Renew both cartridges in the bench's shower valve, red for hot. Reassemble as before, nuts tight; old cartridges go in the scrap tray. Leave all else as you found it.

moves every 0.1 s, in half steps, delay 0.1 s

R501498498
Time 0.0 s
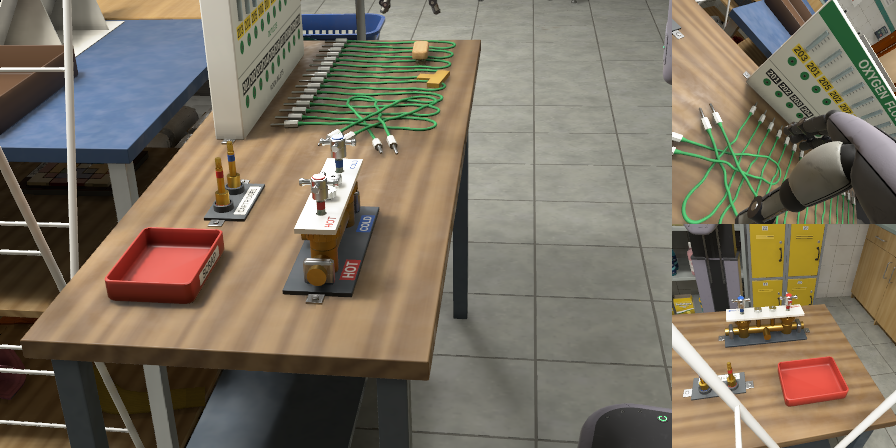C526 R526616699500600500406500534081t513490603i518589604m503590605r489590602e608535669

B501503501
B504509503
B508518505
R496498492 B513528507
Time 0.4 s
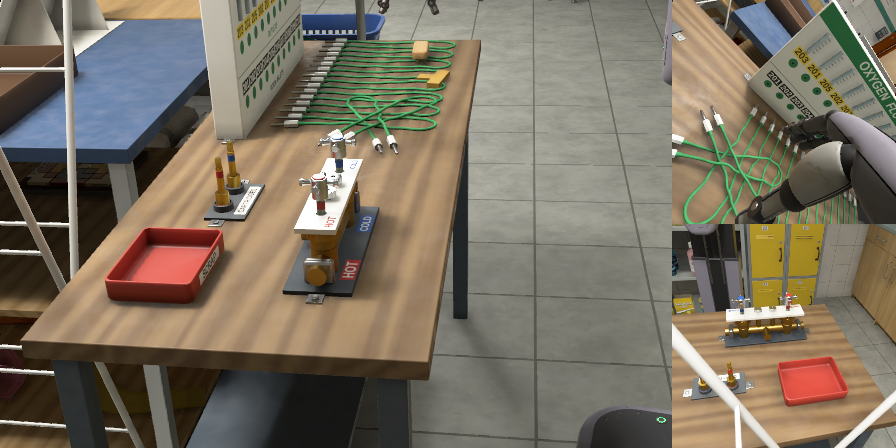C526 R524616697500600500406500533081t513490603i518589604m503590605r489590602e607535667

B517538510
B520546513
B522552515
B524557516
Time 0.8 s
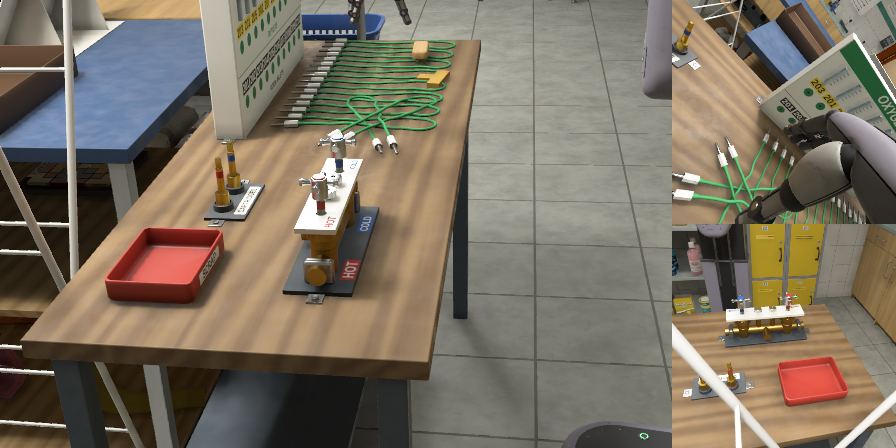C526 R509616680500600500405500530081t513490603i518589604m503590605r489590602e594534654

B526561517
B528564517
B528566518
B528566518
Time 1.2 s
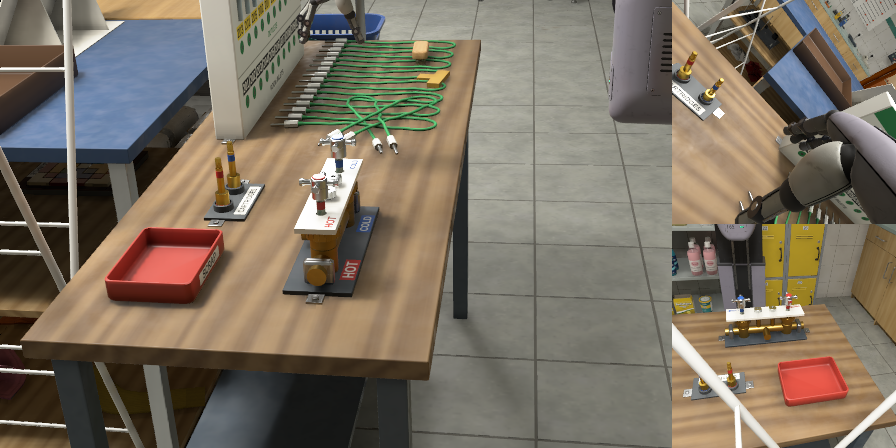C526 R486616652500600500403500525081t513490603i518589604m503590605r489590602e573534632

B527564518
B526560517
B524556516
B522550514
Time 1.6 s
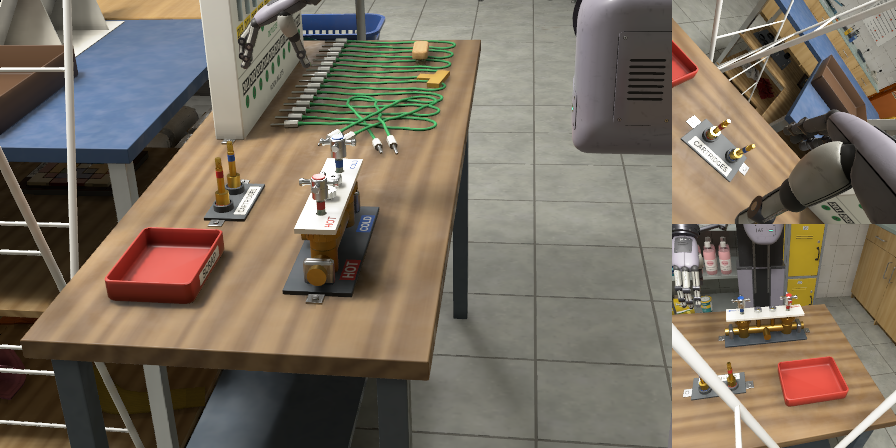C526 R465616623500600500402500520081t513490603i518589604m503590605r489590602e553535607

B519544512
B515535509
B511527507
B508517505
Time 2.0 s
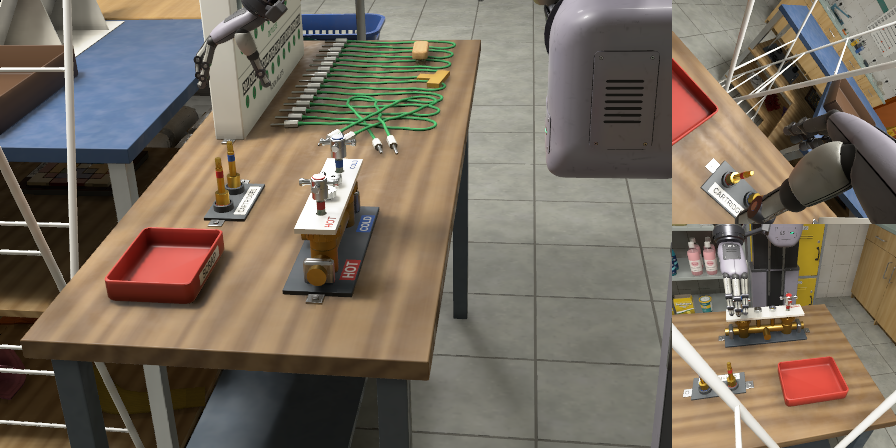C526 R451616603500600500402500517081t513490603i518589604m503590605r489590602e539534588

hold
hold
hold
hold
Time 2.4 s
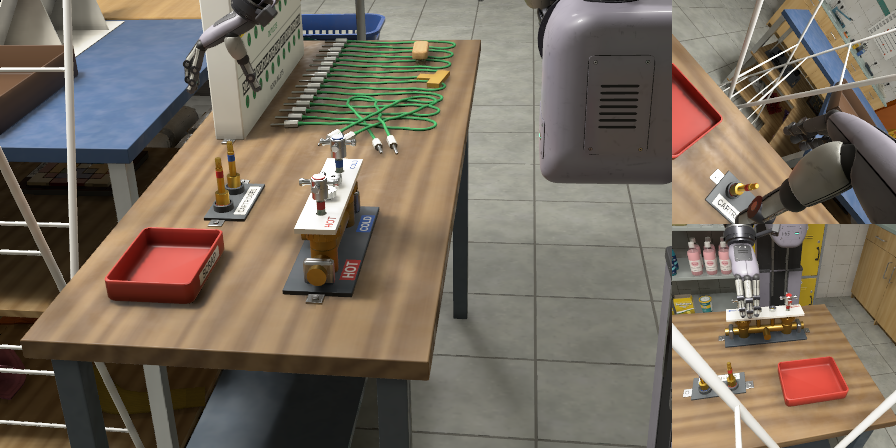C526 R449616600500600500401500517081t513490603i518589604m503590605r489590602e535534584

hold
hold
hold
hold
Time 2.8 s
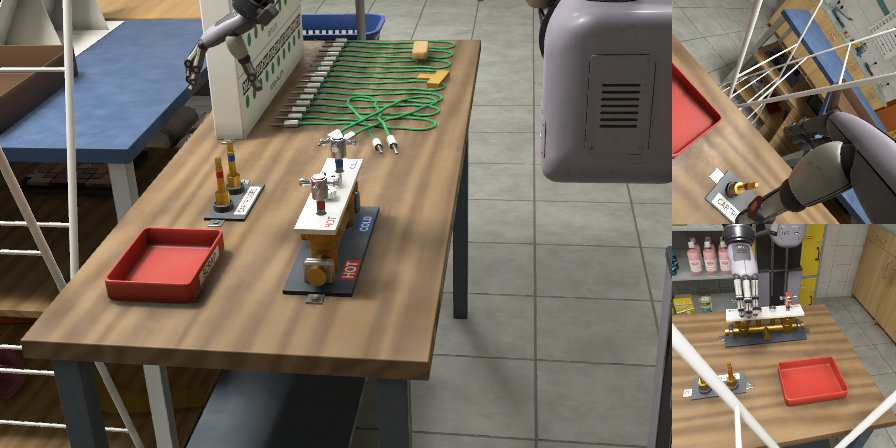C526 R449616600500600500401500517081t513490603i518589604m503590605r489590602e535535584

hold
Ri499500500m500496500r500499500
Ri498500500m500476497r500485501
Ri496500500m501455480r501459492
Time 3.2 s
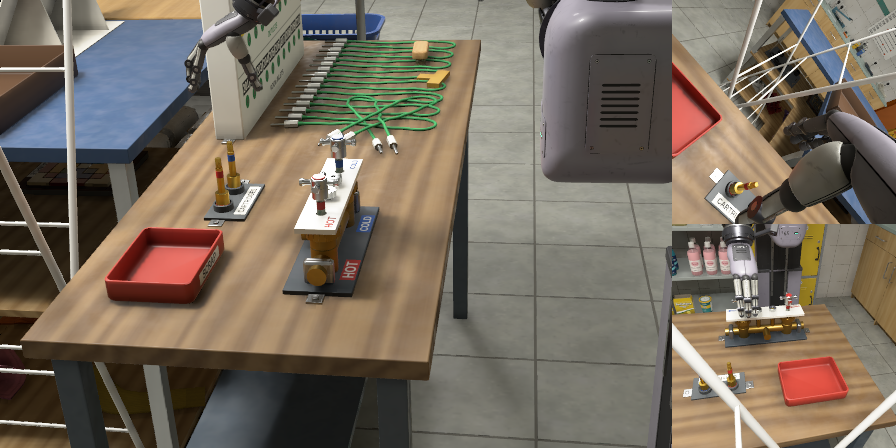C526 R449616600500600500401500517081t513490603i517589604m503582605r489586603e535535584

Ri496500500m502455466r502447467
Rm501472462r502462457
Rr502484465
hold
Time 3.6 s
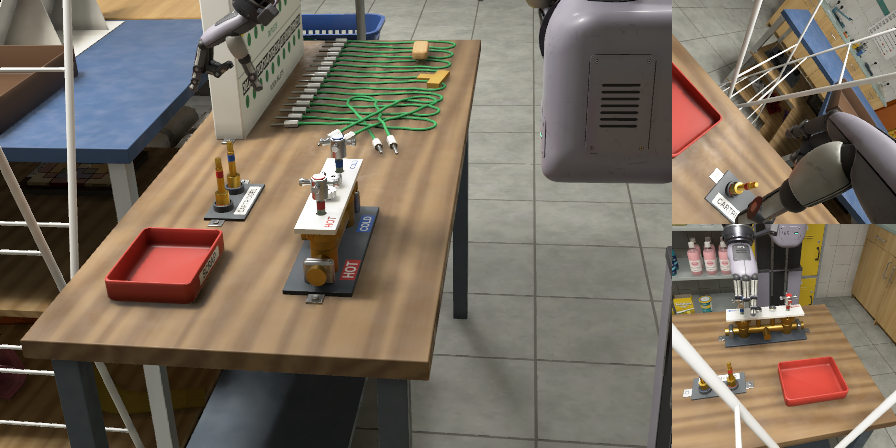C526 R449616600500600500401500517061t513490603i513588604m505538569r491534567e535535584

Rm500499496r500499494
Rr500500496
Re502502511
Re506504522
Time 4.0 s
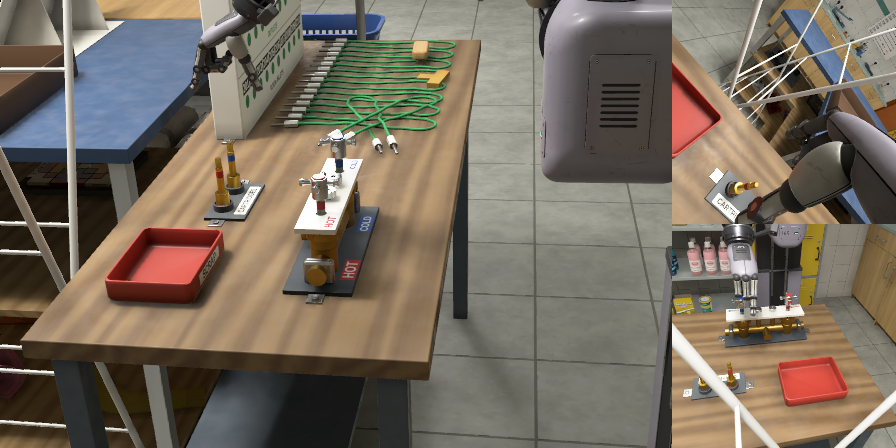C526 R449616600500600500401500517060t513489603i513588604m505536562r492533557e535535584

Re510506534
Re510506537
Re511508540
Re510510541
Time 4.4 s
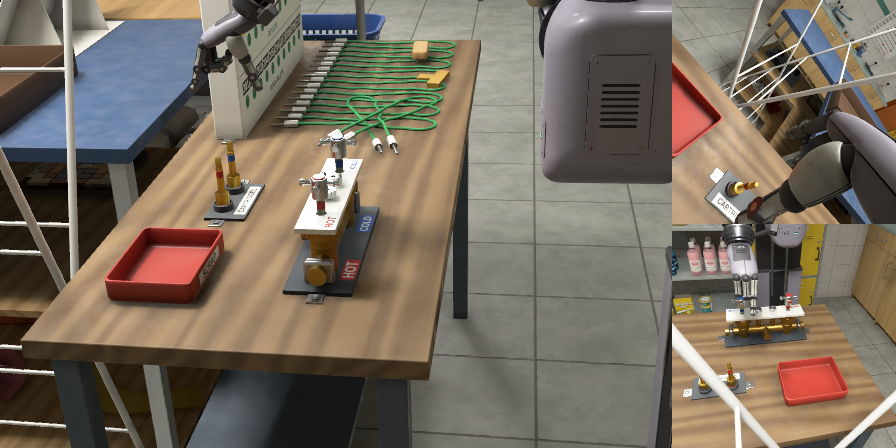C526 R449616600500600500401500517060t513489603i513588604m505536562r492534556e537536590

Re512514545
Re512518548
Re513522551
Re512526555
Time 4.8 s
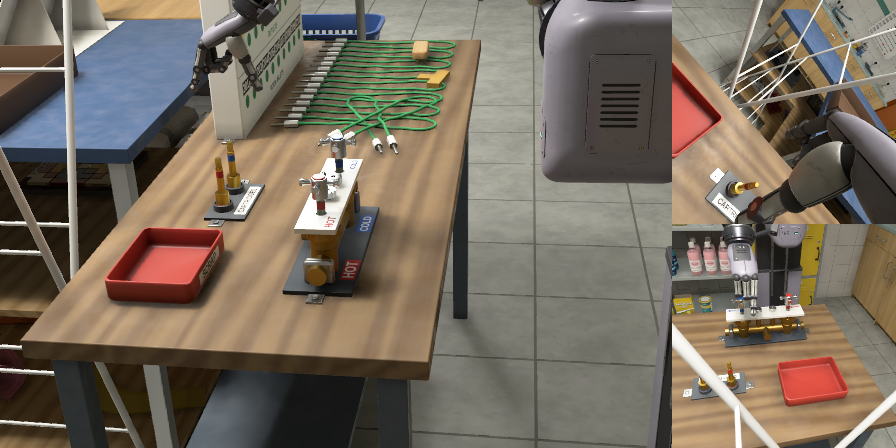C526 R449616600500600500401500517060t513489603i513588604m505536562r492534556e539537596

Re511532560
Re512540563
Re510548564
Re510554564
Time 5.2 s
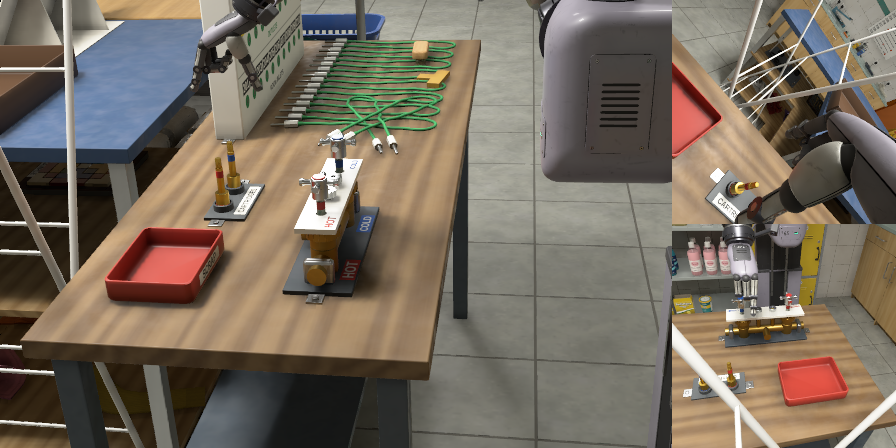C526 R449616600500600500401500517060t513489603i513588604m505536562r492534556e541542606

Re509560563
Re505566558
Re503570554
Re500572547
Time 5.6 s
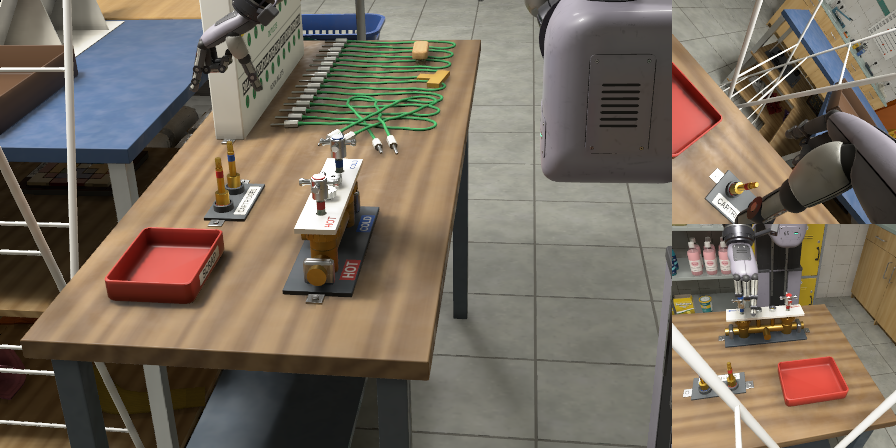C526 R449616600500600500401500517060t513489603i513588604m505536562r492534556e542552616

R505492494500502500500t500507501i500492501e501558536
R513482485500508500500t500512501i500488501e504528518
R527460465500516500500t500514501i500488500e512492501
R545430441500530500500t500512500e515460486
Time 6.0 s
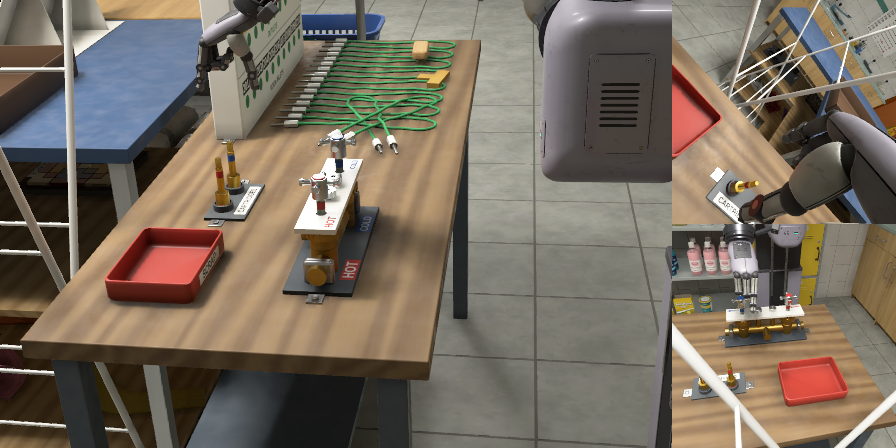C526 R450614599500600500402500519046t513498604i513577607m505536562r492534556e543562623

R566402415500542500500t500512500i500493499
R584386393500556500500t500505500i500496500
R597386380500564500500t501519498i501479498m500500499r500500498
R603396374501570498500t500503500i500495500m501500500r499500500e506406416
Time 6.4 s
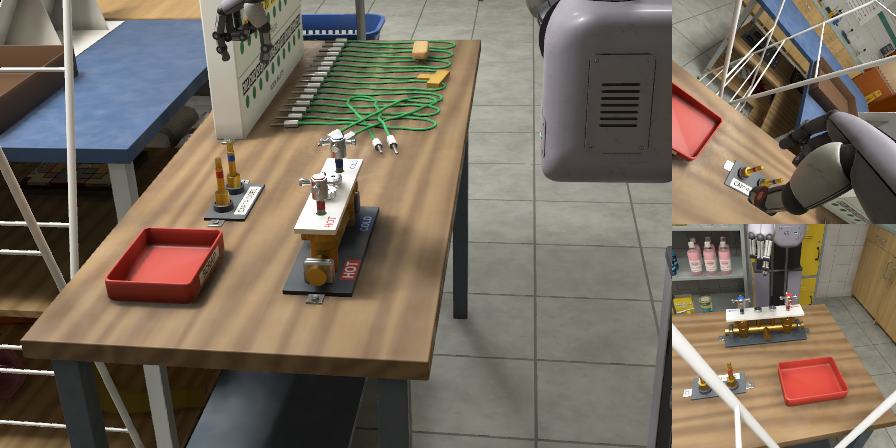C526 R461598585500600499410500543031t513510605i513569605m505536562r492534556e545553619

R600416378501568498500t500502500i500498500e501416410
R591446388501560498500i499505501m500500501r500500501e497432412
R574470408501548498500e495448422
R552488434501534498500
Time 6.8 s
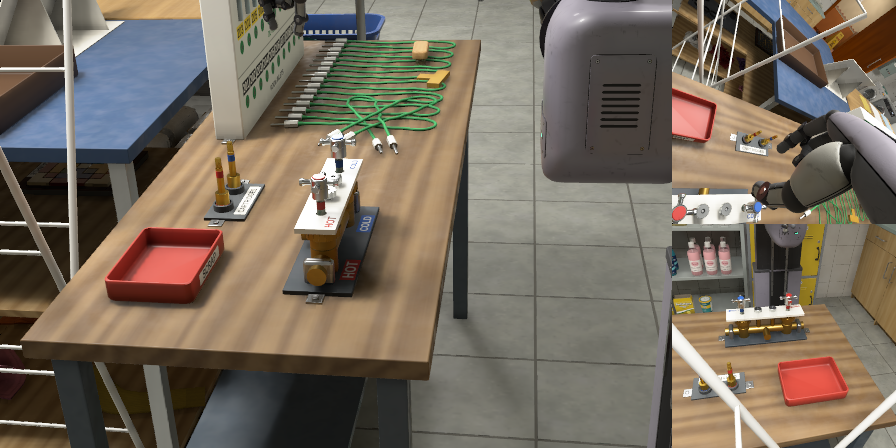C526 R478585565499600500433499574023t513514604i513564605m505536562r491534556e546538605

R532496459501522498500
R515500479
hold
R502500497498502499500
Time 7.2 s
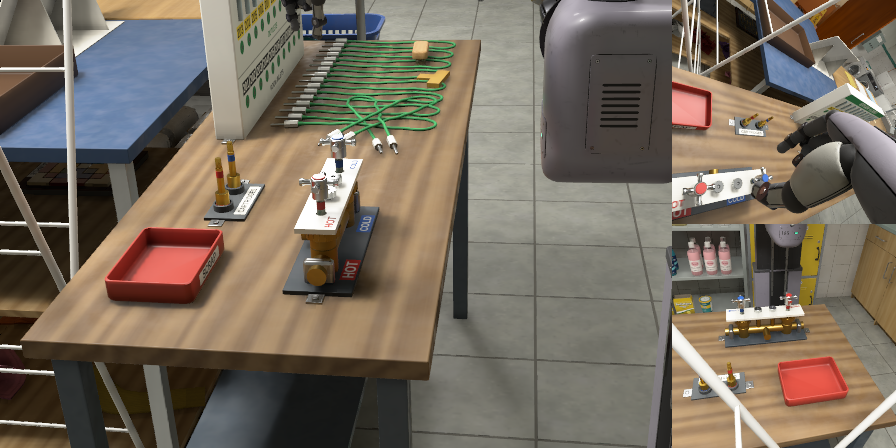C526 R483584558499600501443499582024t513514604i513565606m505536562r492534556e546533597

hold
hold
hold
R500508497e500512500
R500522497e500524500
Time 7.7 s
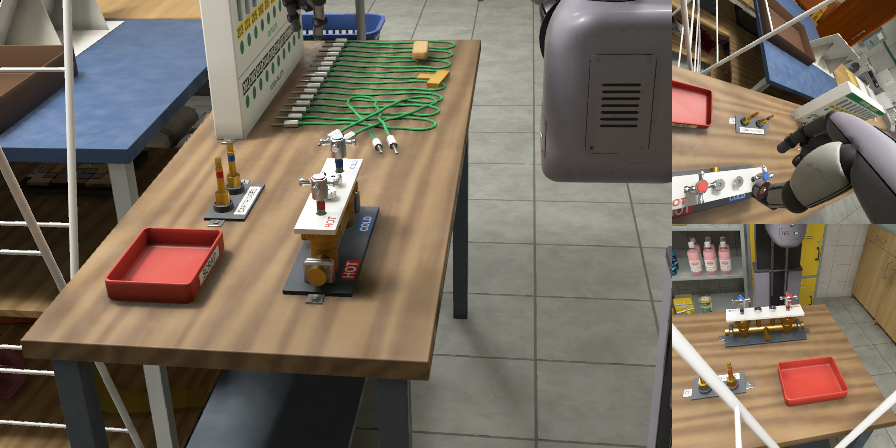C526 R483584558500600500443500582024t513514604i513565606m505536562r492534556e546533597

R501536498e500540500
R500548500e500548500
R500560500e499554502
R501564498e497554500
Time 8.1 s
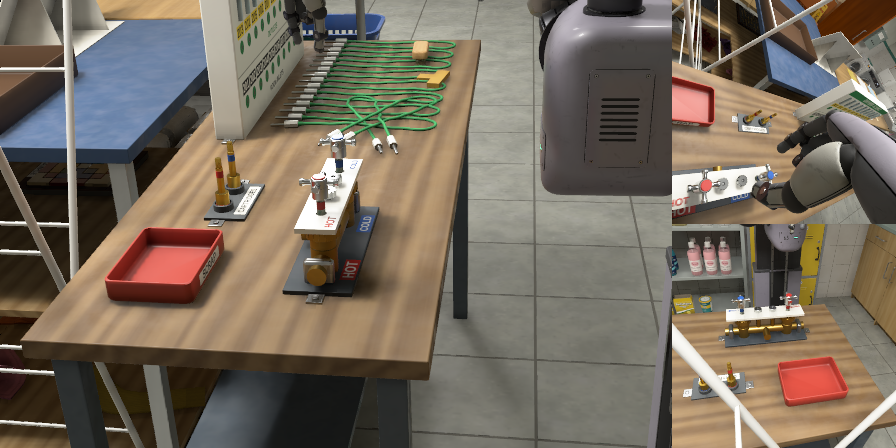C526 R483591558500600500443500582024t513514604i513565606m505536562r492534556e546541597

R501562498e497554500
R500556497e500552500
R500552497e500552500
R500548497e500552500
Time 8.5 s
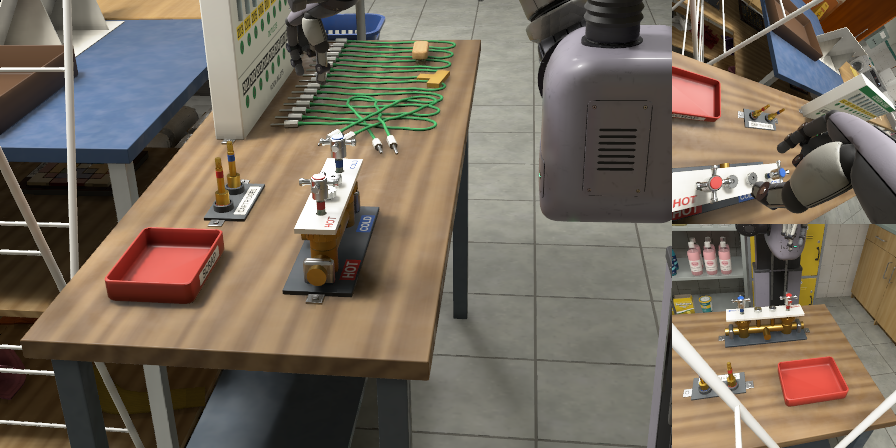C526 R483601558500600500443500582024t513514604i513565606m505536562r492534556e545548597

R501548498e500552500
R501550498e500552500
R501550498e502552501
R501552498e500552500
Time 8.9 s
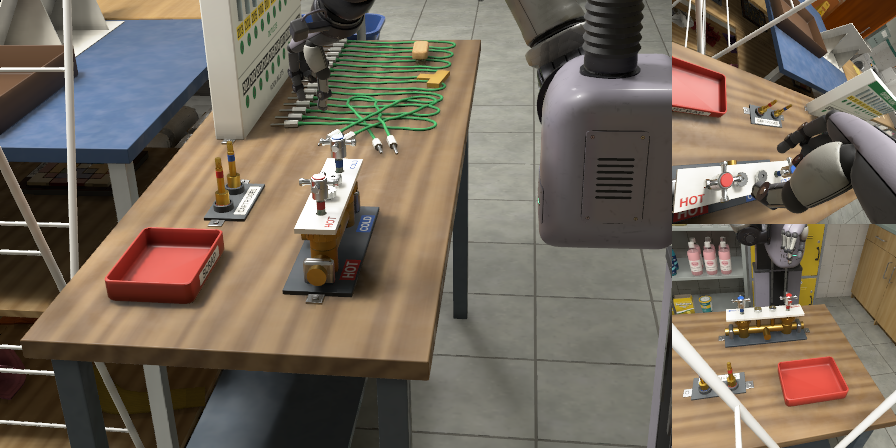C526 R483609558500600500443500582024t513514604i513565606m505536562r492534556e545557597

R501550498e500552500
R501550498e500552500
R500550497e500552500
R500550497e500552500
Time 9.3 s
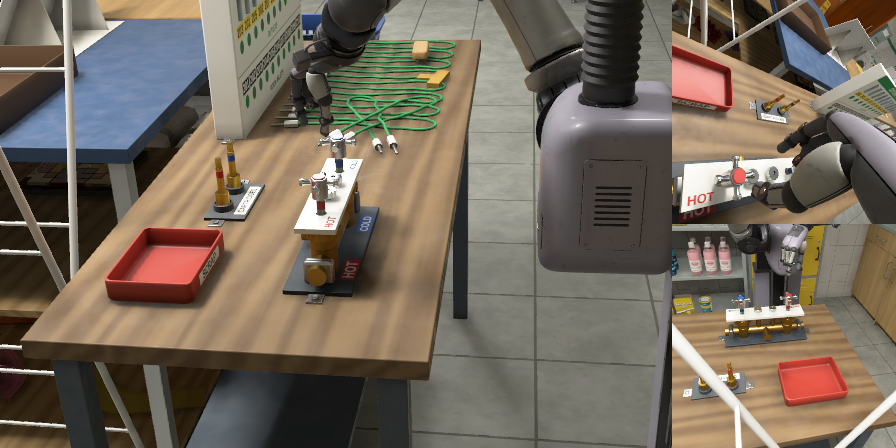C526 R483618558500600500443500582024t513514604i513565606m505536562r492534556e545566597

R500550497e500552500
R501544498e503552500
R501532498e503546500
R501518498
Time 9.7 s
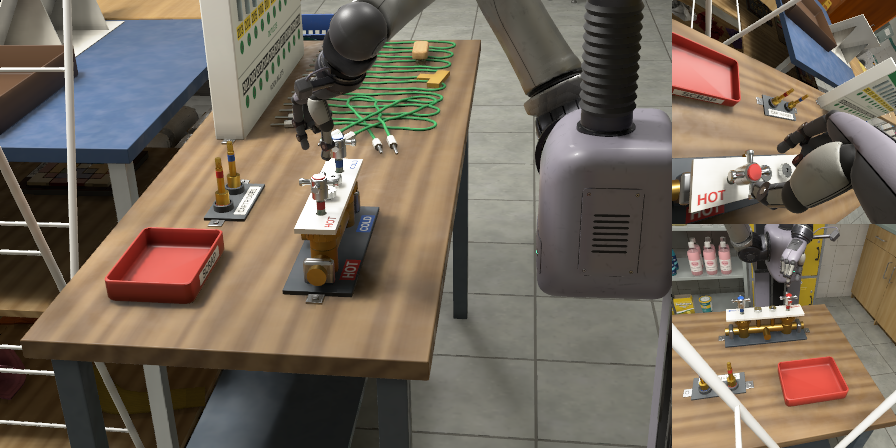C526 R483627558500600500443500582024t513514604i513565606m505536562r492534556e545575597

hold
hold
hold
R501504508
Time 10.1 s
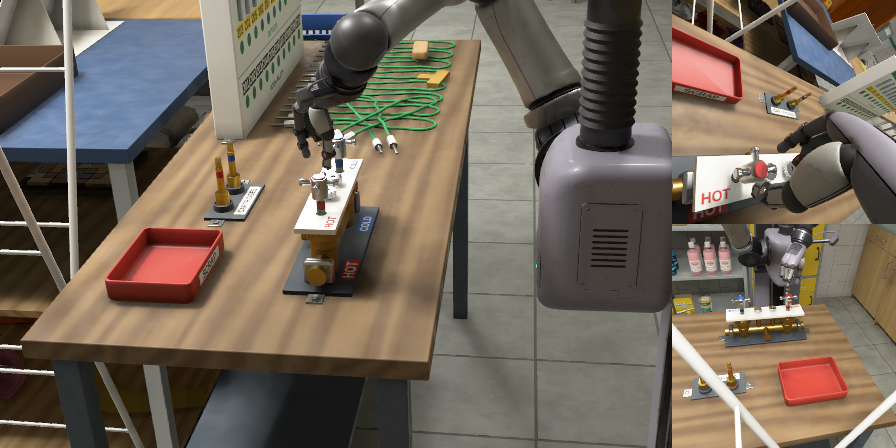C526 R483629558500600500443500582024t513514604i513565606m505536562r492534556e546578597

R501512516
R503532517500502500500
R503550510
R502556501
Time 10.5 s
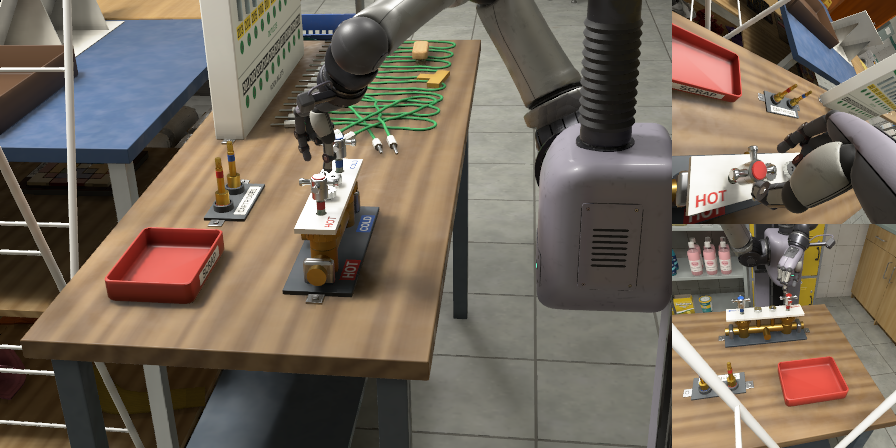C526 R484632560500600500444500583024t513514604i513565606m505536562r492534556e546579598

R501548498
R501530498
hold
hold
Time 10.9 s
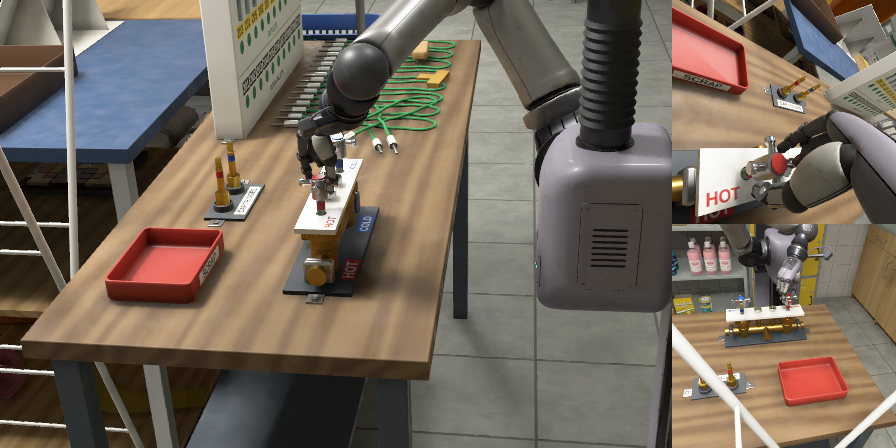C526 R484640561500600500444500583024t513514604i513565606m505536562r492534556e544580599

Rt500505500i500495500
Rt500512500i501487500
Rt499512500i500488500
Rt500505499i500494499m500500499r500500499
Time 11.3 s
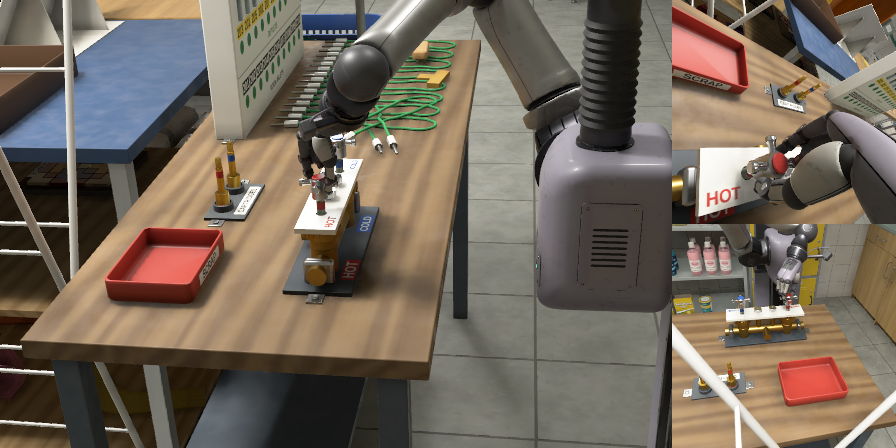C526 R484640561500600500444500583013t513521605i513557606m505536562r492534556e544580599

Rt501508498i501492497m500500498r500500498
Rt501512496i502487495m500500497r500500497
Ri502488496
Rt501513497m500500497r500500498
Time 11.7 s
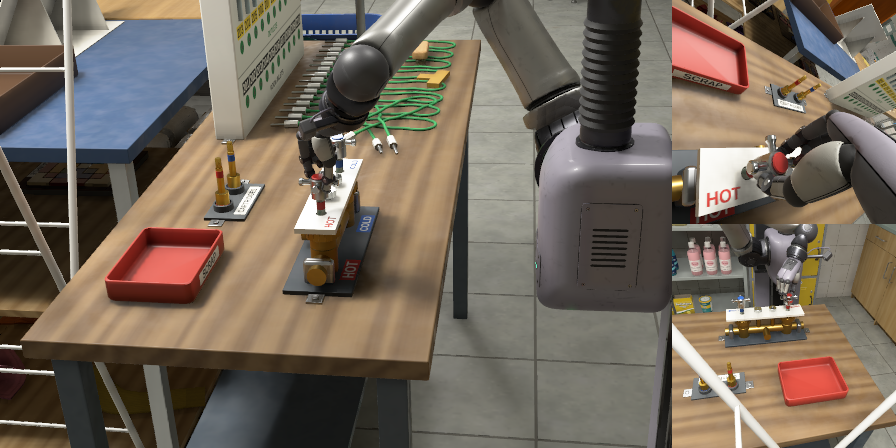C526 R484640561500600500444500583010t513523604i513554605m505536560r492534553e544580599

Rr500500498
Rm500500497r500500498
Rr500500498
hold
Rm500500497r500500498
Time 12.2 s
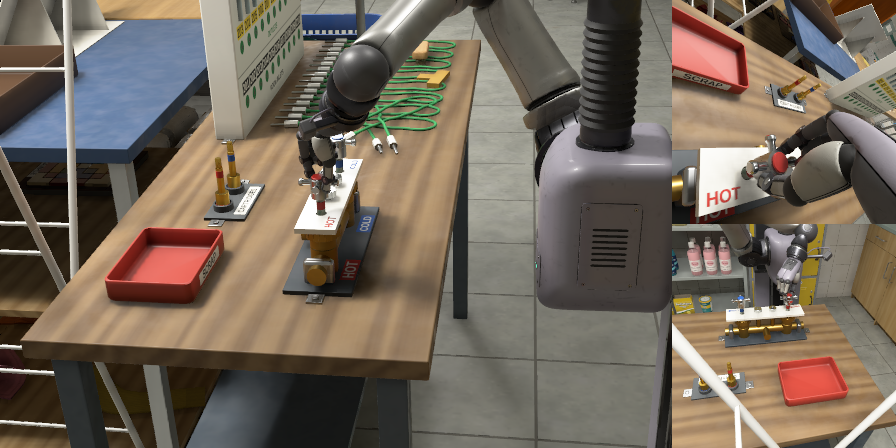C526 R484640561500600500444500583010t513523604i513554605m505536556r492534550e544580599

hold
R500498497
R501496496m500501498r500501498
hold
hold
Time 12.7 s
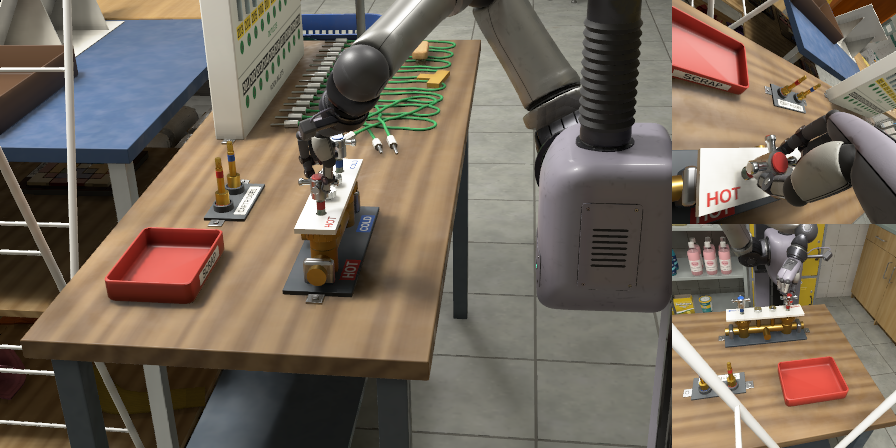C526 R484640561500600500444500583010t513523604i513554605m505537554r492534548e544580598

hold
R501488498r500501500e499504504
R501474498
R500456500
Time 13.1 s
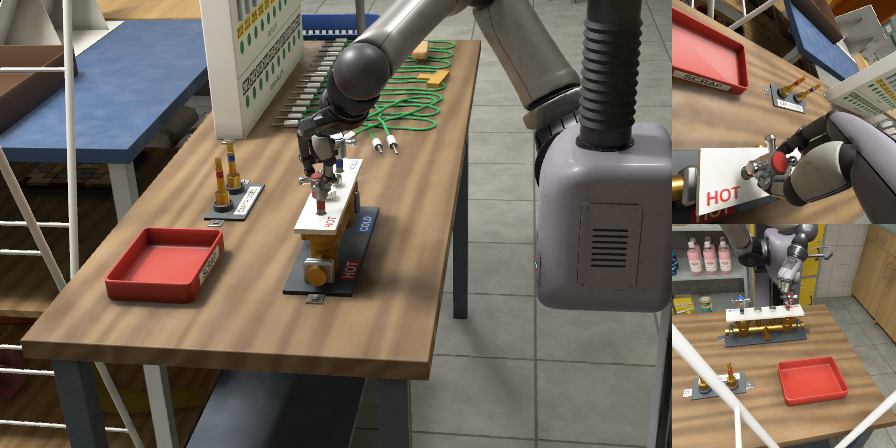C526 R484639560500600500444500583010t512523604i513555605m505537553r492535547e544580598

R497444500500498500500
R487448511500492500500
R474464523500486500500
R453490545500474500500
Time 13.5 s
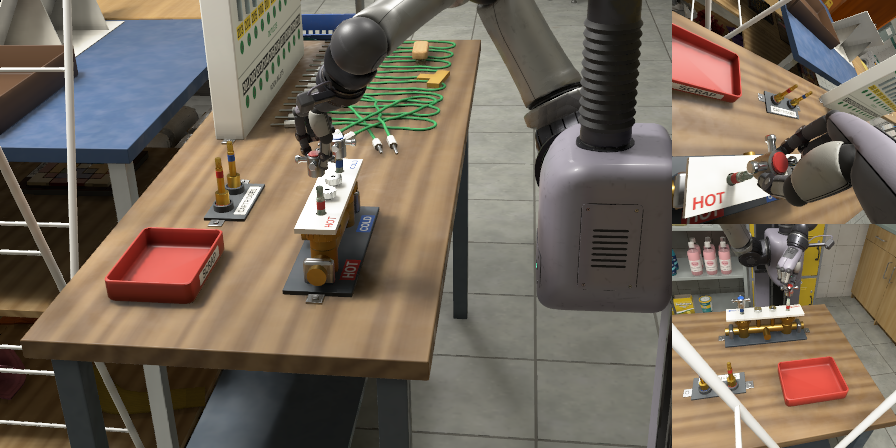C526 R483631561500600500442500581010t512523604i513555605m505537553r492536547e546579599

R433512565500464500500e493540554
R415540584502452501500e487558569
R404566596502446501500e485570573
R407592591502448501500e483574564
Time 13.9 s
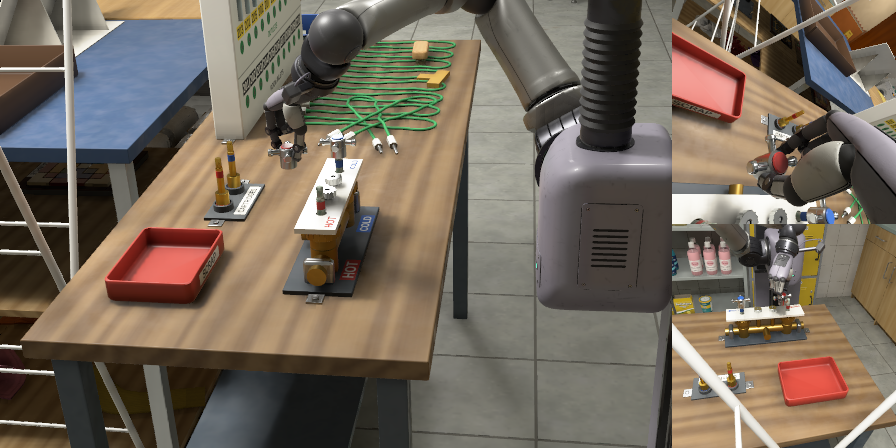C526 R471633573500600500426500567010t512523604i513555605m505537553r492536547e546585607

R421606579500456500500e481572553
R442614557500466500500e479562539
R461612536500478503500e480552528
R482610519500488503500e480542518
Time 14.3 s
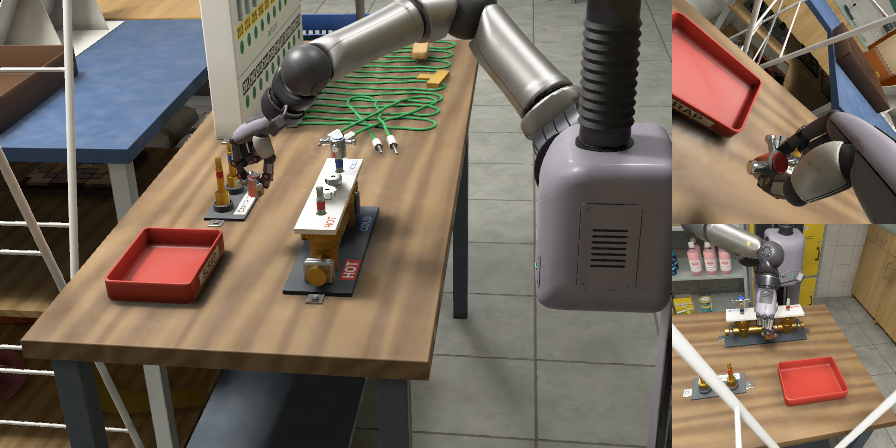C526 R458651586501600500411501546010t512523604i513555605m505537553r492536547e542597616

R494600505e480536510
R500576500
R502552497
R502530497500500500500
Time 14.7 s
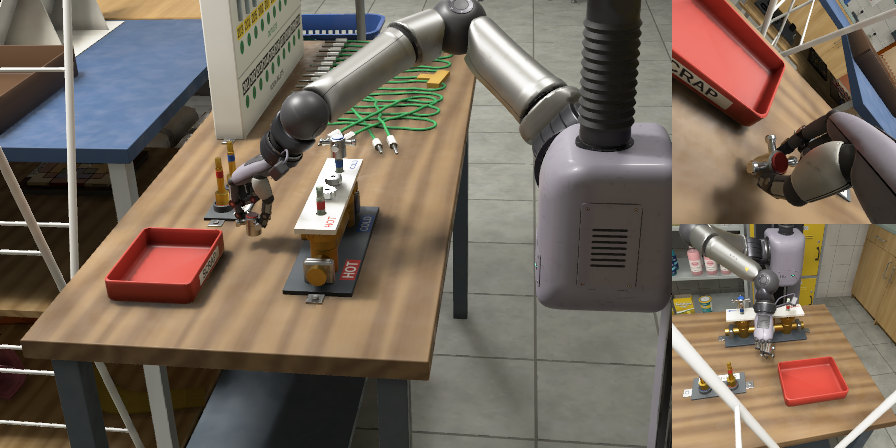C526 R456667588500600500410500543010t512523604i513555605m505537553r492536547e539603619

R502516497t502510498i501491498
R501506498t500503499i500497499
R501500498500498500500t500499500i500501500
Rt499498500i500502500
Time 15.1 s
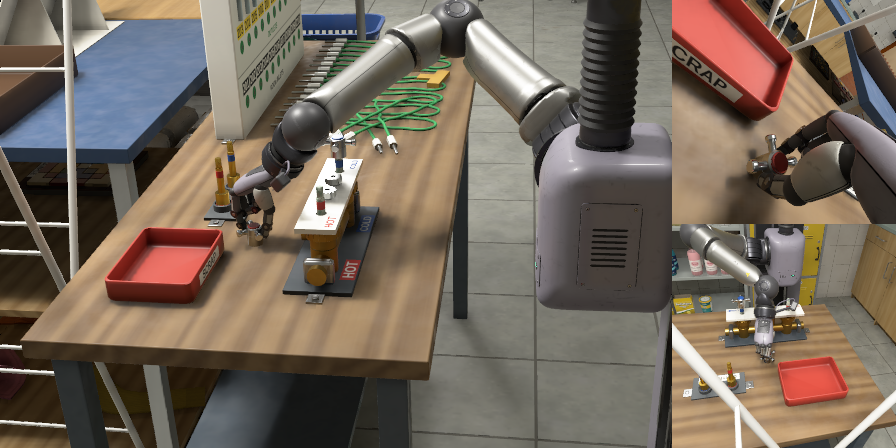C526 R456671588500600500410500543011t513523605i513556605m505537553r492536547e538604619

Rt500497500i501503500
Rt500496500i500504500
Rt500493500i500507500m500499504r500499504
Rm500498506
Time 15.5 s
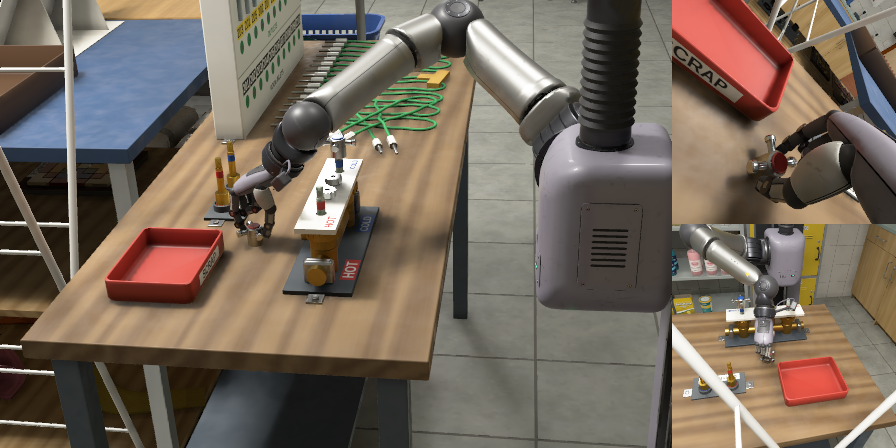C526 R456670588500600500409500542018t512518605i513561605m505537553r492535548e538604619

Rm500499507r500499505
R501496498m500500505r500499505
R501486498m500501504
R501470498
